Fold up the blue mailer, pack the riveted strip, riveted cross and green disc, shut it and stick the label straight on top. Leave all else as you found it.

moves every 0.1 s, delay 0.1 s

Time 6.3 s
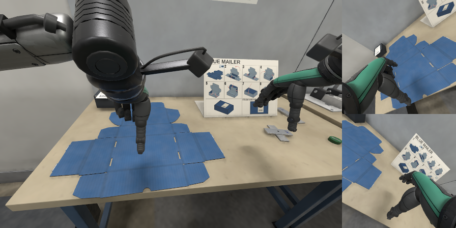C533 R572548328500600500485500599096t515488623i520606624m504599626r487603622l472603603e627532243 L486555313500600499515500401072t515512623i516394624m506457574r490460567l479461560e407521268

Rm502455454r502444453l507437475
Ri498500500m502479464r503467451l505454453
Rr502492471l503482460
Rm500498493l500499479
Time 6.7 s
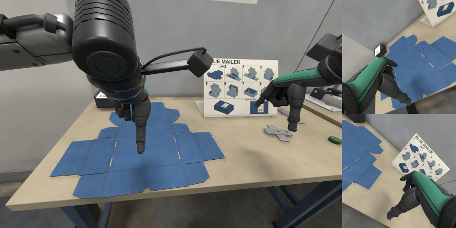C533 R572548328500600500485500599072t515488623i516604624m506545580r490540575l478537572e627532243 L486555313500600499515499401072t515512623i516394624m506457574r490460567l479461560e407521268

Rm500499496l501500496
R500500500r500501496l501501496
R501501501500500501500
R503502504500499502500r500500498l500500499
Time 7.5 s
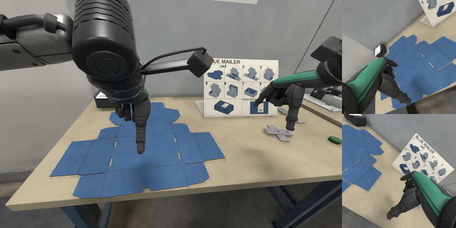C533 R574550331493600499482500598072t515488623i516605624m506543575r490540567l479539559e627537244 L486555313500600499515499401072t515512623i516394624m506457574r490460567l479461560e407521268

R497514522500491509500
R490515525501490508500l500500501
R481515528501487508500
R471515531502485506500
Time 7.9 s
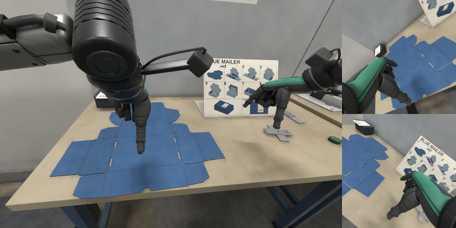C533 R571556340482598497469497595072t515488623i516605624m506543575r490540566l479539559e625528244 L486555313499600500515500401072t515512623i516394624m506457574r490460567l479461560e407521268

R463513532504483505500
R455510530505482502500
R451506527506481500500
R449502524506481497500
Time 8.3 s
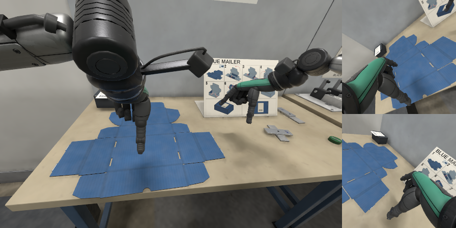C533 R555560353478598496447492584072t515488623i516605624m506543575r490540566l479539560e617515257 L486555313499600499515500401072t515512623i516394624m506457574r490460567l479461560e407521268

R450500521507482496500
R454497517507484494500
R460496514507486494500
R467494511507488494500
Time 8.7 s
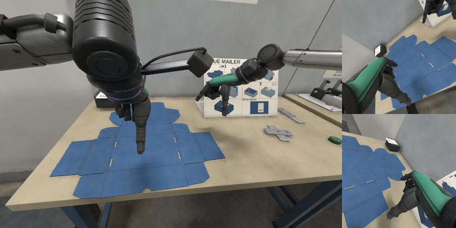C533 R537560361486599499427490568072t515488623i516605624m506543575r490540566l479539560e604511272 L486555313499600499515500401072t515512623i516394624m506457574r490460567l479461560e407521268

R475495508506491494500
R483495505504494496500
R490497503502497498500
R496499501501499499500
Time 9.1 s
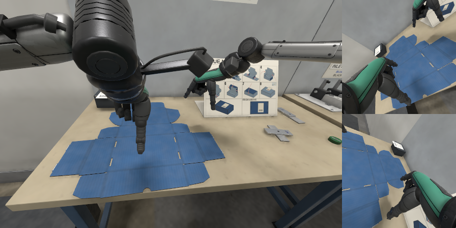C533 R528559365493600505419491559072t515488623i516605624m506543575r490540566l479539560e596508278 L486555313500600499515500401072t515512623i516394624m506457574r490460567l479461560e407521268

hold
hold
hold
R501499499
R504497500501500500500
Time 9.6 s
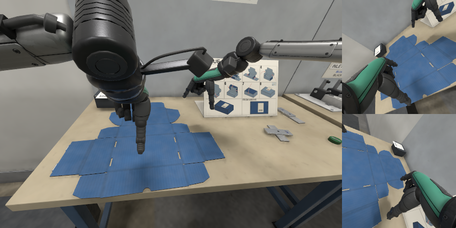C533 R527559365493600505419492558072t515488623i516605624m506543575r490540566l479539560e595508279 L486555313500600499515499401072t515512623i516394624m506457574r490460567l479461560e407521268

R508495500502501500500
R514492500502502500500
R521489500503502500500e510496489
R526486500504503500500e512495486
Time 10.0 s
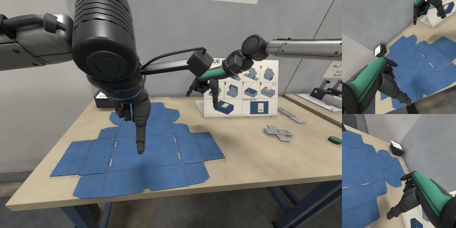C533 R531557365494599508420490559072t515488623i516605624m506543575r490540566l479539560e597508277 L486555313500600499515499401072t515512623i516394624m506457574r490460567l479461560e407521268

R531484499505504500500e515495482
R535483497505504501500e518497479
R538481495505504501500e520499477
R540481493505505502500e521501475
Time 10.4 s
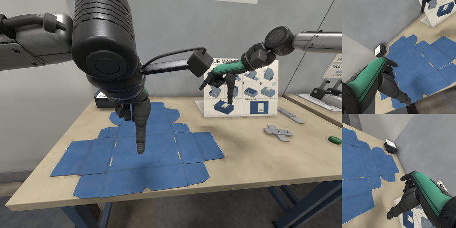C533 R544550365493599515423485562072t515488623i516605624m506543575r490540566l479539560e603506270 L486555313500600499515499401072t515512623i516394624m506457574r490460567l479461560e407521268

R541482491506505502500e522504473
R540484489506504504500e523508471
R537487487506503505500e523512471
R533490486506503506500e522516472
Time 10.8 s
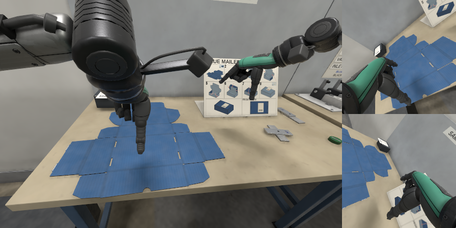C533 R561543361490596524428476566072t515488623i516605624m506543575r490540566l479539560e612508259 L486555313500600499515499401072t515512623i516394624m506457574r490460567l479461560e407521268

R528492484506502507500e522523474
R520495484506500508500e520527477
R511497484506497509500e517530481
R501499485506496509500e514532485
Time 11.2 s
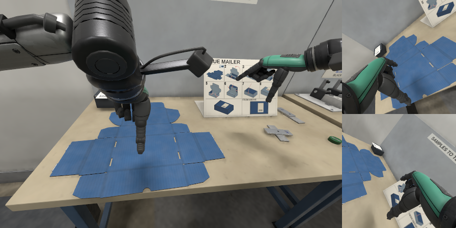C533 R571540355480592534433463564072t515488623i516605624m506543575r490540566l479539560e621517248 L486555313500600499515499401072t515512623i516394624m506457574r490460567l479461560e407521268

R493500486507494510500e512537490
R486501489506493510500e508538498
R483503493505492510500e504539505
R483507498503493509500
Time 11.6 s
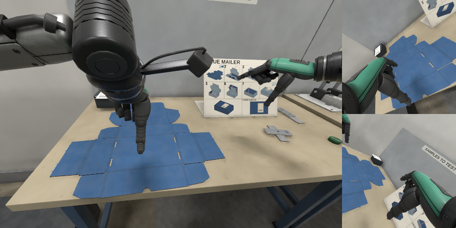C533 R567540351465585540434448554072t515488623i516605624m506543575r490540566l479539560e626532244 L486555313500600499515500401072t515512623i516394624m506457574r490460567l479461560e407521268

R484511505501494508500
R484517512498494506500
R481525519494494504500e495480511 Le500497499
R478524523493495502500
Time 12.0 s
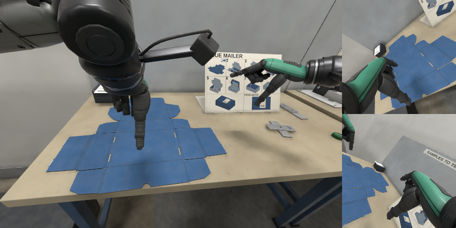C534 R561541351454581536435441549072t515488623i516605624m506543575r490540566l479539560e626530244 L486552311499600499515499401072t515512623i516394624m506457574r490460567l479461560e407520267

R474533523491495499500
R467540524489493496500
R464528523491493493500e472485543
R463523518492494491500e470485539 Le500500500
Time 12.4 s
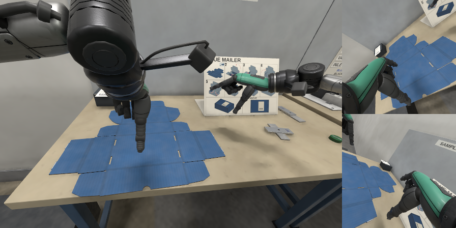C533 R549555361453586521430449549072t515488623i516606624m506543575r490540566l479539560e618524260 L486554312499600499515500401072t515512623i516394624m506457574r490460567l479461560e407520267

R462515513494494489500e467481534
R465514510495494488500
R468509510496495487500
R472506509498496487500
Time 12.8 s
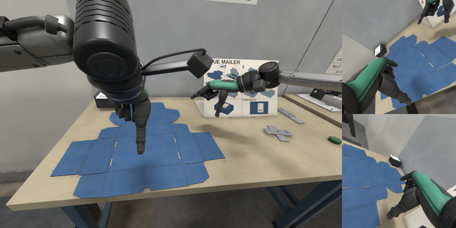C533 R534564367465593509419465546072t515488623i516606624m506543575r490540566l479539560e605519276 L486556313499600499515500401072t515512623i516394624m506457574r490460567l479461560e407521268

R477503507499497487500
R481500505499498488500e477493513
R485498504499498490500
R489499503500499492500
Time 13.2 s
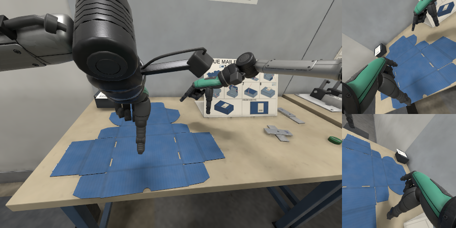C533 R525566370481598505412481543072t515488623i516606624m506543575r490540566l479539560e593514283 L486556313500600500515500401072t515512623i516394624m506457574r490460567l479461560e407521268

R492499502500499493500
R495498502501500495500e495501503
R498498501
hold
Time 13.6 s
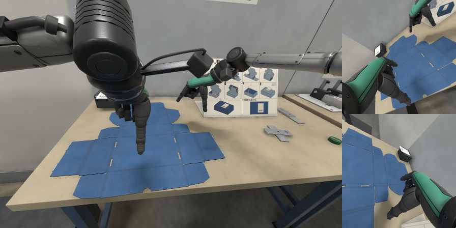C533 R523566371489599505410488542072t515488623i516606624m506543575r490540566l479539560e588513286 L486556313500600499515499401072t515512623i516394624m506457574r490460567l479461560e407521268

hold
hold
hold
R500507501500499500500t500505501i500496501 L482510515501510500500t500495501i500504501
R501514502500498500500t500510501i499490501e502514506 L465520530503520499500t500490501i500510501
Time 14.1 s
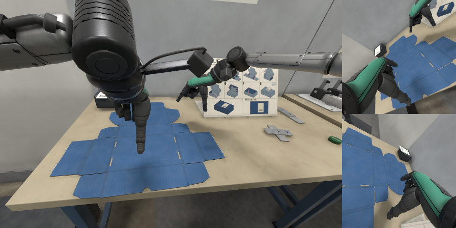C533 R523566370489599506410488543072t515488623i516606624m506543575r490540566l479539560e589513286 L486555313500600499515500401072t515512623i516394624m506457574r490460567l479461560e407521268

R500518503500497500500t500511501i500489501e504522508 L453527539503525498500t500489501i500511501
R500517504500497500500t500511500i500487497e504521506 L453527539504526498500t500489500i500513497
R501518503500497501500t500511495i500487489 L454527538504526499500t500489495i499513489
R502517503500498501500t500512487i501486483e501516504 L454526538504526499500t500488488i500514483
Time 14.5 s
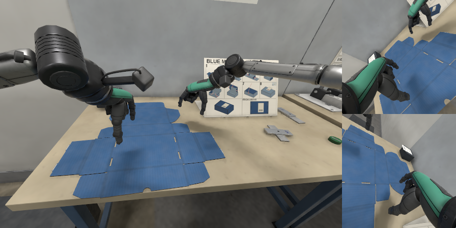C533 R523572371489599505409488539053t515500624i515592625m506543575r490540566l479539560e590520288 L471564327502600502484503401053t515501624i516407625m506457574r490460567l479461560e393532258

R502517502500498501500t501512483i501491486e500515505 L453526538504526499500t500488483i500509486
R502517503500498500500t500506489i500497492e498514506 L453527539504526498500t500494489i501503492
R501516504500497500500t500503495i499500500 L453526540504526498500t500496493i500501498
R501519503500497500500t499504499i500497499m500500499r500500499l500500499 L454528539504525498500t500497499i501503499r500500499l500500499
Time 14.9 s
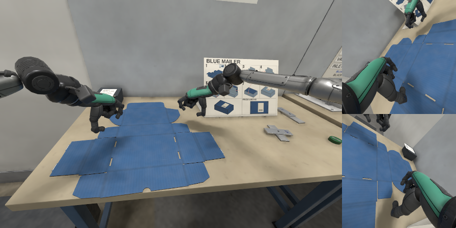C533 R524579373488599505408487537032t516514609i516578608m506543575r490540566l479539560e590526290 L453575342505600506450507413031t516486610i516422608m506457574r490460567l479461560e387541252

R501517503500498501500t500502498i500499500 L456526537504524498500t500498498i500501500
R501515503500498501500t500503499i501497498 L459524535504523498500
R501510502t500499499i500501500 L472516524503517499500t500500499
Rl500500501 L487508510502508500500i500499500
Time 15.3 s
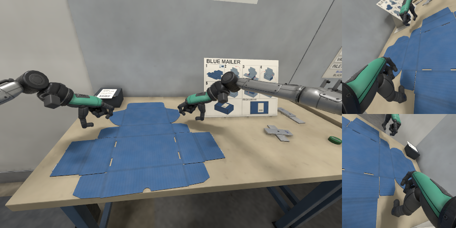C533 R524586374487599504407486533028t516517607i516576608m506543574r490540566l479539559e588530292 L436585358511599507425513435028t516483607i516423607m506457574r490460566l479461559e393549259

Rr500500501
L499498499
hold
R504497496500501500500
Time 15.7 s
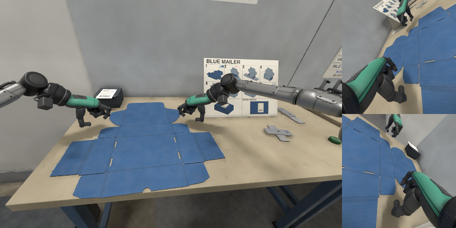C533 R524587375487599504407486533029t516516607i516577608m506543574r490540566l478539560e588531292 L432587361511599508420514441029t516484607i516422607m506457574r490460566l479461559e396550262

R516485483500504499500
R528472469500507499500
R534465461500508499500
R535466460499508499500
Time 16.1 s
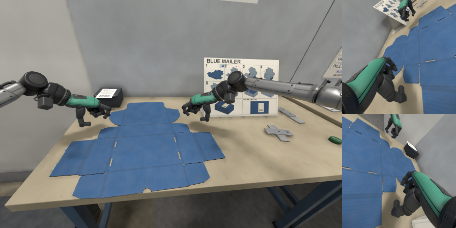C533 R530582368488599505408487538029t516516607i516577608m506543574r490540566l478539560e597526285 L432587360511599508421514441029t516484607i516422607m506457574r490460566l479461559e396550262

R534467461498508499500 L500500500
R534467462498508499500
R534466462498508499500
R534466462498508499500
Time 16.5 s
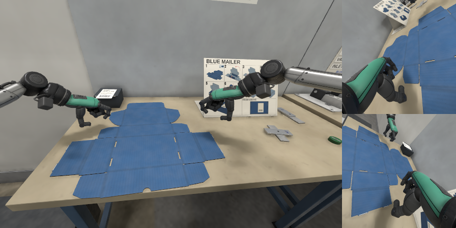C533 R544568353490599506413489548030t516516607i516577608m506543574r490540566l478539560e613523268 L432587361511599508421514441029t516484607i516422607m506457574r490460566l479461559e396550262

R534466462498508499500
R531471467498507498500
R519482480499505498500
R507493492499502499500
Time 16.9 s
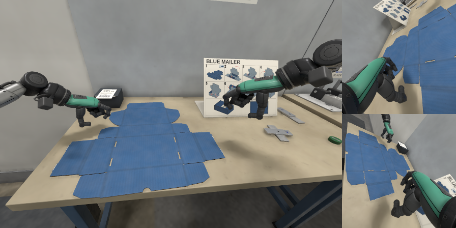C533 R557556339492600506419490558030t516516607i516577608m506543574r490540566l478539560e623529253 L432587361511599508421514441029t516484607i516422607m506457574r490460566l479461559e396550262

R500499499
hold
hold
hold
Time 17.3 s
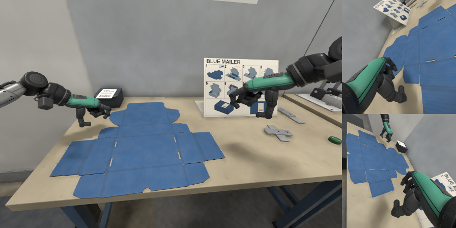C533 R559554337493600505420491559030t516516607i516577608m506543574r490540566l478539560e624530251 L432587361511599508421514441029t516484607i516422607m506457574r490460566l479461559e396550262

R502500499
R505500500500501500500
R508499500500502500500
R510499500500503500500
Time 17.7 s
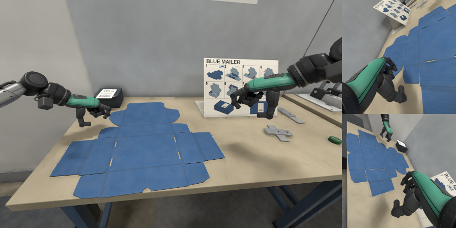C533 R560554337493600505420491560030t516516607i516577608m506543574r490540566l478539560e624530251 L432587361511599508421514441029t516484607i516422607m506457574r490460566l479461559e396550262

R512499500500504500500e502502493
R514500500500504500500e503502492
R515500500500504501500e503505492
R516502499500504501500e502507492
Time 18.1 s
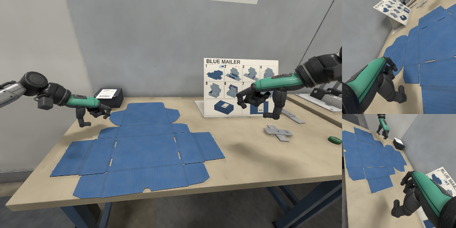C533 R566554337493600506423491564030t516516607i516577608m506543574r490540566l478539560e625532249 L432587361511599508421514441029t516484607i516422607m506457574r490460566l479461559e396550262

R516503499500504501500e502508493
R514503500500504501500e503511494
R512504500500504502500e502514496
R510504500499504503500
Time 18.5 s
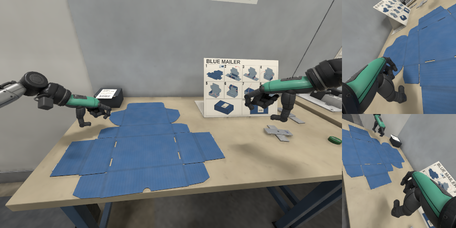C533 R572555337491599506428490568030t516516607i516577608m506543574r490540566l478539560e626535246 L432587361511599508421514441029t516484607i516422607m506457574r490460566l479461559e396550262

R507505500499503503500
R503506501499502502500e501509499
R499506502499501502500e500505500
R495505503499500502500e500497501
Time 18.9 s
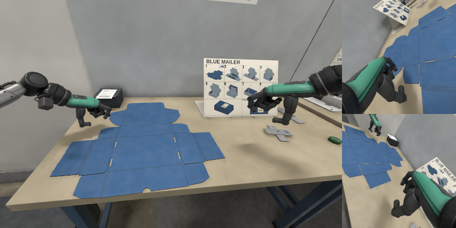C533 R574557337488599505431488571030t516516607i516577608m506543574r490540566l478539560e627540245 L432587361511599508421514441029t516484607i516422607m506457574r490460566l479461559e396550262

R491504503500499502500e496521512 Le500499500
R487503503500498502500e495527515
R480502504500496502500e492530523
R471502507500494500500e490522527
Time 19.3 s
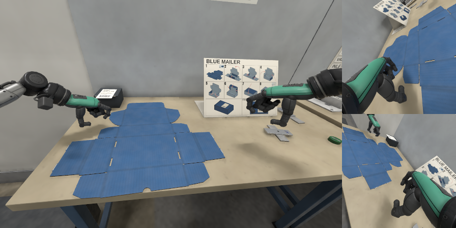C533 R574559338485599505432486572030t516516607i516577608m506543574r490540566l478539560e626543246 L432587361511599508421514441029t516484607i516422607m506457574r490460566l479461559e396550262

R467500508500493499500e489514528
R470497506501493498500e490506524
R478497504501495498500e493501517
R482496503501496498500e494498514
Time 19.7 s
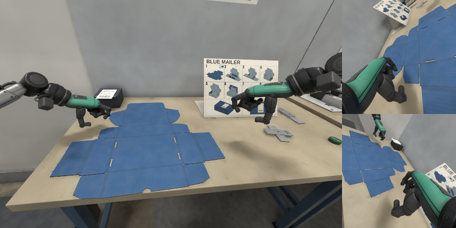C533 R563560340486599503426487566030t516516607i516577608m506543574r490540566l478539560e623550255 L432587361511599508421514441029t516484607i516422607m506457574r490460566l479461559e396550262

R482496502501496497500e494497513
R483495502502496497500e494496512
R485496501502497497500e495496510
R488496502501498497500e495495510
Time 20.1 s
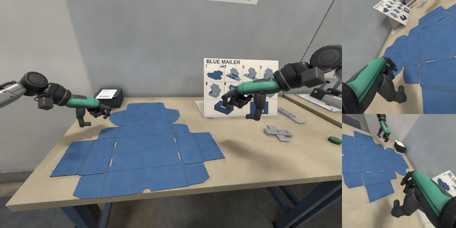C533 R556558341489599504422489562030t516516607i516577608m506543574r490540566l478539560e620549261 L432587361511599508421514441029t516484607i516422607m506457574r490460566l479461559e396550262

R490496501501498498500e496495508
R493496501501498498500e497496506
R495498500e499498502
R497498500
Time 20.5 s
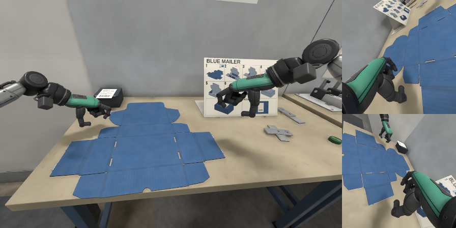C533 R553557342493600505420491559030t516516607i516577608m506543574r490540566l478539560e619546264 L432587361511599508421514441029t516484607i516422607m506457574r490460566l479461559e396550262

hold
hold
hold
R487514515501495500500
R473529531501491501500
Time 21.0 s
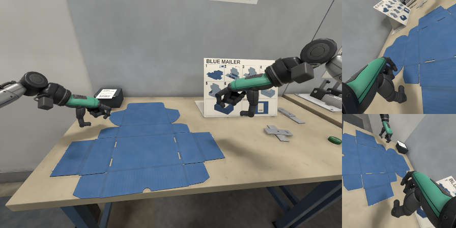C533 R552557342493600505420491559030t516516607i516577608m506543574r490540566l478539560e618546265 L432587361511599508421514441029t516484607i516422607m506457574r490460566l479461559e396550262

R464539541501489501500
R464538542501490501500
R464538541501490501500
R465537540502490502500
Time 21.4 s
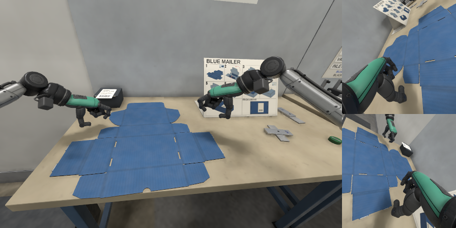C533 R540570356491599504413490548030t516516607i516577608m506543574r490540566l478539560e607553278 L432587361511599508421514441029t516484607i516422607m506457574r490460566l479461559e396550262

R465537540502489502500e454510530
R467534538502490501500e452505527
R478522525502494500500
R491509510502498500500
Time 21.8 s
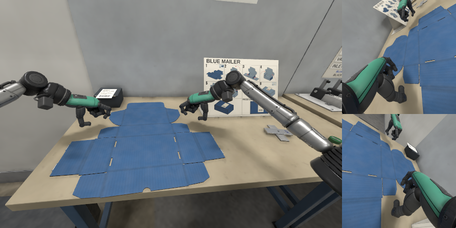C533 R526584372487599504407487535030t516516607i516577608m506543574r490540566l478539560e588557291 L432587361511599508421514441029t516484607i516422607m506457574r490460566l479461559e396550262

hold
hold
hold
hold
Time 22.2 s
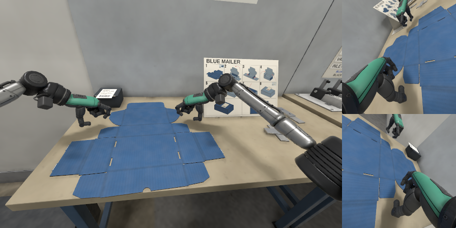C533 R524587375487599505407486533030t516516607i516577608m506543574r490540566l478539560e585558292 L432587361511599508421514441029t516484607i516422607m506457574r490460566l479461559e395550262

hold
R500499501
hold
hold
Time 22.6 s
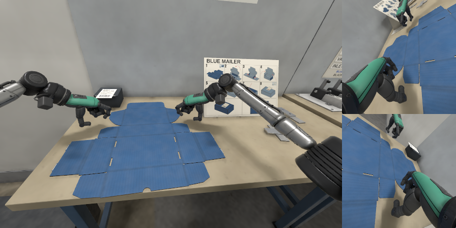C533 R524587375487599505407486533030t516516607i516577608m506543574r490540566l478539560e585558292 L432587361511599508421514441029t516484607i516422607m506457574r490460566l479461559e396550262

hold
R499511499 L502511500
R498522499 L503521501
R498526499 L503526501e502508500
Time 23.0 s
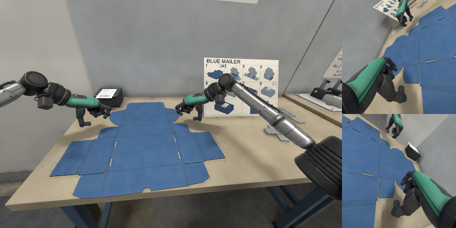C533 R524588375487599505407486533030t516516607i516577608m506543574r490540566l478539560e585558292 L432588361511599508421514441029t516484607i516422607m506457574r490460566l479461559e396551262

R499521500 L502520501
R499517499 L501516500
R499515499 L501514499
R499508500 L500509499
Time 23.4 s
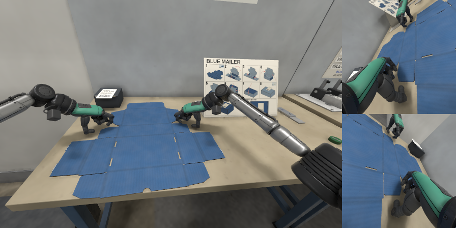C533 R523597375487599505407487533030t516516607i516577608m506543574r490540566l478539560e584562291 L433597361511599508421514441029t516484607i516422607m506457574r490460566l479461559e396554262

L500504500
Rt501500500
hold
Lt501501500
R498506500 L502502501
R494505499t502499500 L505502502
